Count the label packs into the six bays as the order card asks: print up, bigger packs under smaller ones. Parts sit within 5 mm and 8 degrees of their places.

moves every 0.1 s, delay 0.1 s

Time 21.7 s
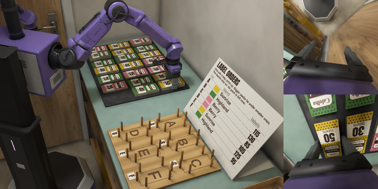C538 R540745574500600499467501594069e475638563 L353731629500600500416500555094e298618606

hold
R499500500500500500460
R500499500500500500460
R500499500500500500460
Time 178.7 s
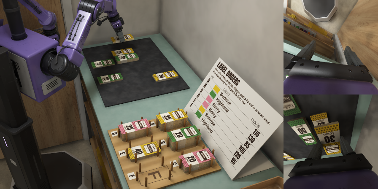C538 R473724658525596510467499594057e445639573 L378731627500600500436500577094e319618622

R530498427
R529500427
R527501426
R526501426e512478446
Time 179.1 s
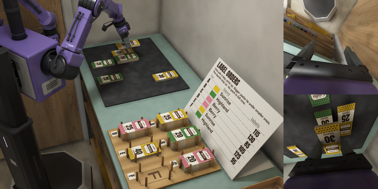C538 R483723635525596510466499594057e450628557 L378731627500600500436500577094e319618622

R526500425
R525500425
R523500425
R521501424
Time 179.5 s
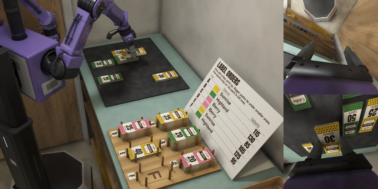C538 R490723614525596510466499594057e452623543 L378731627500600500436500577094e319618622

R517501433
R512502449
R503505463497500503500e478489498
R503503474498500502500e449484534
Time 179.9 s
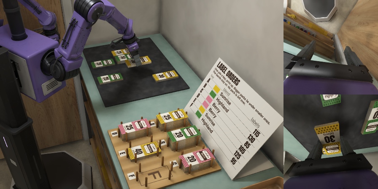C538 R496723591524596510466499594057e451620526 L378731627500600500436500577094e319618622

R506500479499500500500e441484544
R508496482501501497500e453490532
R508496481e471496517
R507499475e476498514
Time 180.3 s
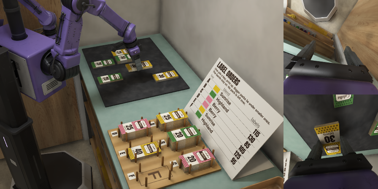C538 R497723585524597508467500594057e436615537 L378732627500600500436500577094e319618622

R510501459500500500500e473499517
R511500444e472500517
R512499432e478500512
R511499426e487500506
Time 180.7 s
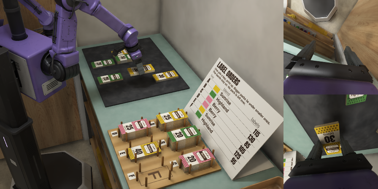C538 R500723571524597509467500594057e428615541 L379731627500600500436500577094e319618622

R511500423e496500500
R510501423e502499495
R509501423e508499491
R507500424e512499487
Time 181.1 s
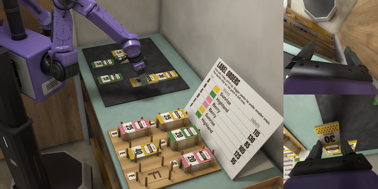C538 R504723547524596510467499594057e428615540 L379731627500600500436500577094e319618622

R504500423e515499485
R503501422e518499482
R502501422e521501484
R501502422e525503487
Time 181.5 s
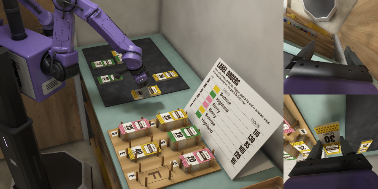C538 R506723523525596510467499594057e433614534 L378731627500600500436500577094e319618622

R500501422e529506491
R499501422e534509492
R497501422e538511491
R496502422e542514488
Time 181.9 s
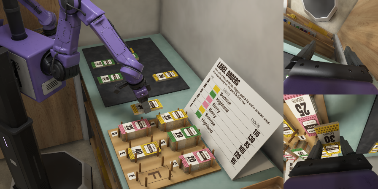C538 R506723501525596510467499594057e439615531 L378731627500600500436500577094e319618622

R495502422e545518485
R494503423e547522482
R493504428e547525481
R493506437e545527482
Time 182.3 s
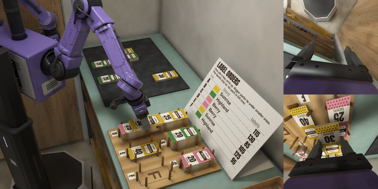C538 R505724476525596509467499594057e453620526 L378731627500600500436500577094e319618622

R494508452e538526485
R495510468e529522490
R497509483e518515494
R498506493
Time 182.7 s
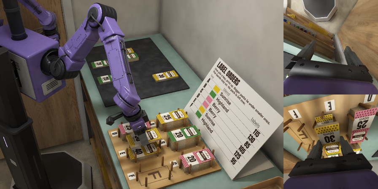C538 R503727458525597509467500594057e467629520 L379731627500600500436500577094e319618622

hold
hold
hold
R501504500
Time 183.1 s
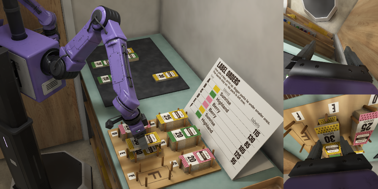C538 R502728457525597508467500594057e468630520 L378731627500600500436500577094e319618622

R502507501
R502513501
R501516501
R500519500
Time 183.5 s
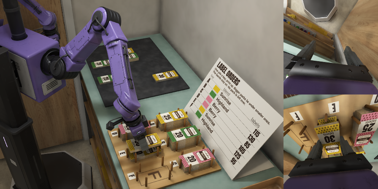C538 R503731457525597508467500594057e469631519 L378731627500600500436500577094e319618622

R500520500
R500519500
R500516500
R499511500
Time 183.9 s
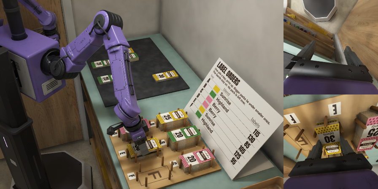C538 R503737457525597509467500594057e470633516 L378731627500600500436500577094e319618622

R500507500500500500512
hold
hold
hold
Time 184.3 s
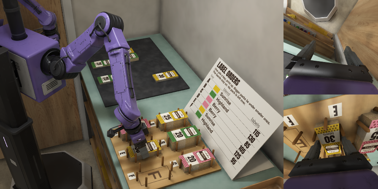C538 R503739457525597509467500594069e471633515 L378731627500600500436500577094e319618622

R500498500
R499490500
R500480502e495494512
R502467512e490489524
R505460526e485486537
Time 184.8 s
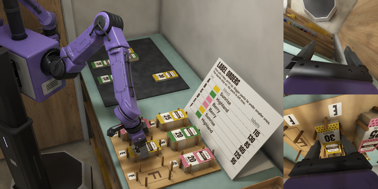C538 R503736457525597509467500594069e470632518 L378731627500600500436500577094e319618622

R509462544500500502500e481485549
R512471559e480489556
R515483569499500503500
R516492574499499504500
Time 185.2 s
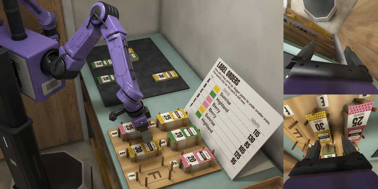C538 R506724471524597508467500594069e464628535 L378731627500600500436500577094e319618622

R517498576499499504500e479503555
R517500576500499504500e478506552
R516501576500500504500e478509549
R516502576499500505500e478511545
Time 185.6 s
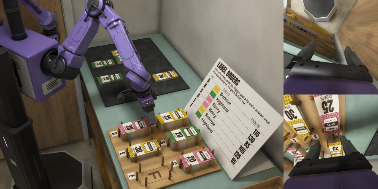C538 R512723494520598506467501594069e457629553 L378731627500600500436500577094e319618622

R516502576499500505500e478512541
R517502576499500505500e479513536
R516502576499500505500e481514532
R517501576499500505500e483514528
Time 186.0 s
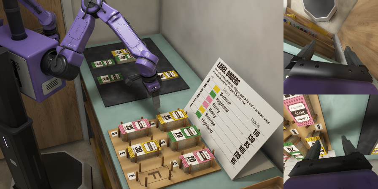C538 R517724518514599504467501594069e450634565 L378731627500600500436500577094e319618622

R516501577499500505500e486515525
R517501577499500505500e490515521
R517502577499500505500e494516518
R517502576499500504500e498516515
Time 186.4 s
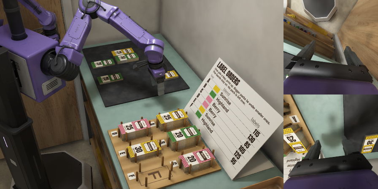C538 R522724539509600503467501594069e446637572 L378731627500600500436500577094e319618622

R517502576500500504500e502516513
R517502576500500504500e506517511
R517504576500500504500e510519510
R517508575e514521508
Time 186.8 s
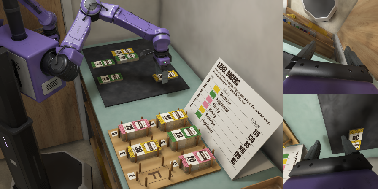C538 R528725566504600501467500595069e447644577 L378731627500600500436500577094e319618622

R515515570500500503500e517524508
R514521562e519526507
R510525545
R506525528
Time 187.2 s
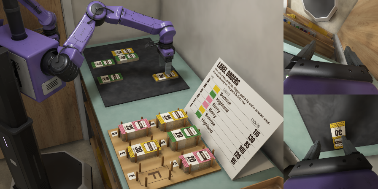C538 R532729588500600500467500595069e452652580 L378731627500600500436500577094e319617622

R503519513501500500500
R501512505
hold
hold
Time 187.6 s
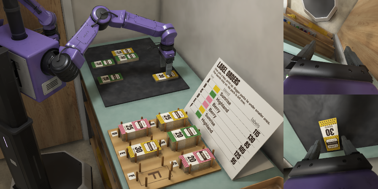C538 R533735593500600500467500595069e454655580 L378731627500600500436500577094e319617622

hold
hold
R500506500
R500513501500499500500
R500519501
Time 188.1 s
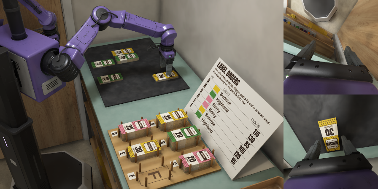C538 R534736593500600501467499594069e454656581 L378731627500600500436500577094e319617622

R500520501
R500519500
R500516500
R500512499
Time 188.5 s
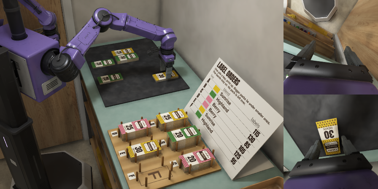C538 R534742593500600500466500594069e455658581 L378731627500600500436500577094e319617622

R500508500
hold
hold
hold
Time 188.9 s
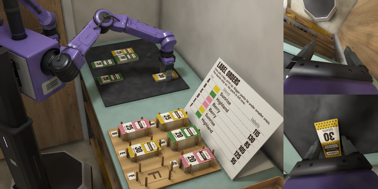C538 R534745593500600500466500594069e456660581 L378731627500600500436500577094e319617622

R500500500500500500460
R500500500500500500460
R500500500500500500460
R500500500500500500490
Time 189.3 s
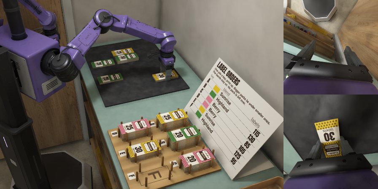C538 R534745593500600500467500594057e456660581 L378731627500600500436500577094e319617622

R500498500500500500490
R500490500500500500490e497497500
R500479498e495492499
R499463492e492483496
R496452484e489474493
R492451469e486469491
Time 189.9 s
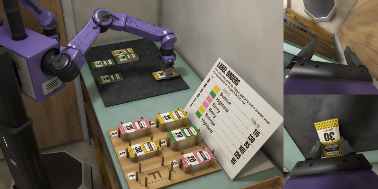C538 R534738592500600501467500594057e454655580 L379731627500600500436500577094e319618622

R490457455e485468490
R487470442e486472489
R486481435e489476489
R485491432e492481489
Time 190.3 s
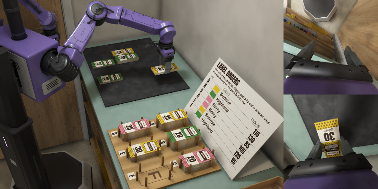C538 R531726581501600501467499594057e450648578 L378731627500600500436500577094e319618622

R485496431e496484489
R484499430e500486489
R484500430e503487488
R484501430e506488487
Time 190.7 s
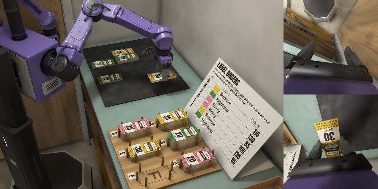C538 R526724559500600501466499594057e448642574 L378731627500600500436500577094e319618622

R485501430e509490485
R485501430e512491483
R485501431e514491481
R484500431e516492479
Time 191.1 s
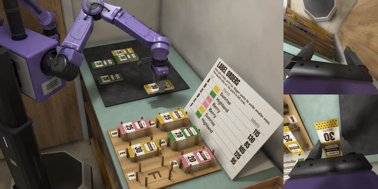C538 R521724537500600501466499594057e450638570 L378731627500600500436500577094e319618622

R484501430e519493477
R484501430e520494474
R485501431e522494471
R485500431e523495469
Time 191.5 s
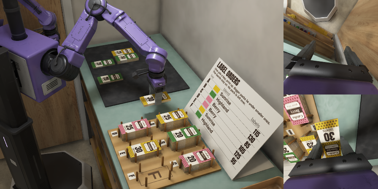C538 R516724512500600501466499594057e458635560 L378731627500600500436500577094e319618622

R485500431e523497466
R485500430e523498464
R485501430e523500461
R485501430e522501458
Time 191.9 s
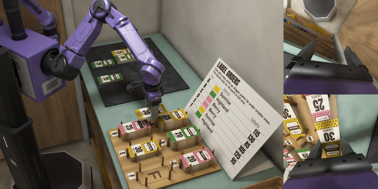C538 R512724493500600501466499594057e463634551 L378731627500600500436500577094e319618622

R485502431e521503456
R486503434e519505456
R487505440
R489508453
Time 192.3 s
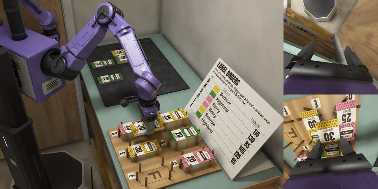C538 R507725471500600501466499594057e470634537 L378731627500600500436500577094e319618622

R493509467
R496508481
R499506491
hold
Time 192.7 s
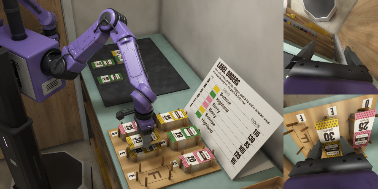C538 R504728458500600501466499594057e474636527 L378731627500600500436500577094e319618622

hold
hold
hold
R501503501
R502507501
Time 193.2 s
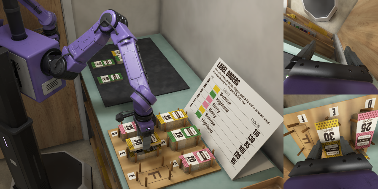C538 R504729457500600500466500594057e474636526 L378731627500600500436500577094e319618622

R502514501
R501518501
R500519501
R499516500
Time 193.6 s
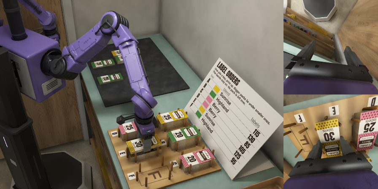C538 R504734457500600500466500594057e476638525 L378731627500600500436500577094e319618622

R499511500
R500507500500500500512
hold
hold
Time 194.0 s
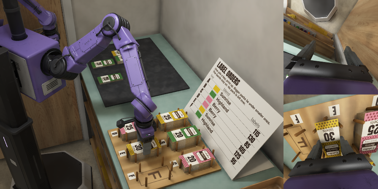C538 R504737457500600500467500594069e477639524 L378731627500600500436500577094e319618622

hold
hold
Re495493494
Re487485484
Re479479475
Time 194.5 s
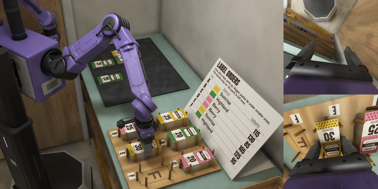C538 R504737458500600500466500594069e475637522 L379731627500600500436500577094e319618622

Re475478470
Re474479469
Re474482468
R500500500e475485469
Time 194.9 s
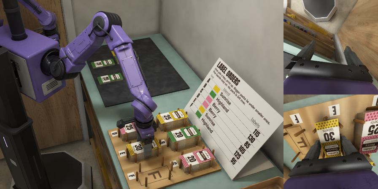C538 R504737457500600501466499594069e467631513 L378731627500600500436500577094e319618622

R500496500e479488477
R500487500e484490492
R499476507e486488509
R496467522
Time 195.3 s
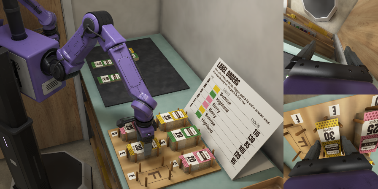C538 R504734458500600500467500594069e461627508 L378731627500600500436500577094e319618622

R493467540
R491473557
R489483567
R488491573
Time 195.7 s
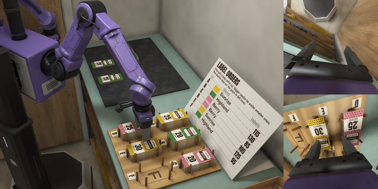C538 R502725473500600500467500594069e453621521 L378731627500600500436500577094e319618622

R488497575
R487500576
R488501576e471497546
R487501576
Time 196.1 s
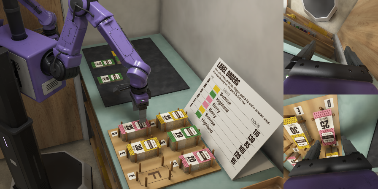C538 R499724493500600500467500594069e447618532 L378731627500600500436500577094e319618622

R487501576
R487502576
R487502576
R487502576
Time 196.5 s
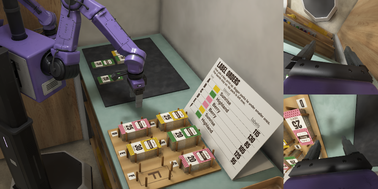C538 R495724517500600499466501594069e436618546 L378731627500600500436500577094e319618622

R488501576e467508530
R488501576e470507523
R488501576e475502510
R487501576e481499499
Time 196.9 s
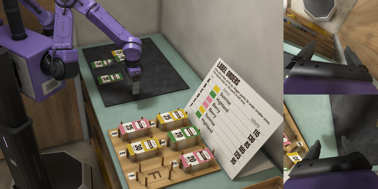C538 R491724544500600499467501594069e423621557 L378731627500600500436500577094e319618622

R487501576e489496493
R487501576e497496491
R488501577e505496491
R488501578e513497493
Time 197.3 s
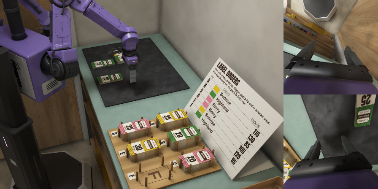C538 R487725565500600499467501594069e420620556 L378731627500600500436500577094e319618622

R488500578e517499497
R488500577e519502504
R488500577e520507510
R488501577e521510515
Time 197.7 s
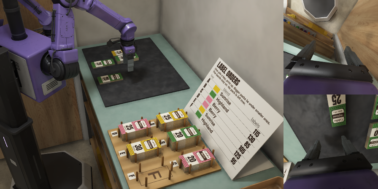C538 R483725592500600499466501594069e425621557 L378731627500600500436500577094e319618622

R487501578e522513518
R487500578e522517522
R487500577e521521526
R488500577e520525529
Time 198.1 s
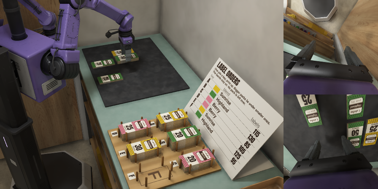C538 R480725616500600499466501594069e432626564 L378731627500600500436500577094e319618622

R487502577e521530531
R488504577e522535533
R488509574e518542536
R489515569e517547536
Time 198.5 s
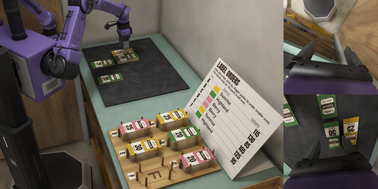C538 R476726640500600499466501594069e438636574 L378731627500600500436500577094e319618622

R490521557e516547531
R493524540e513538522
R497522523e509526514
R500515510e504514507
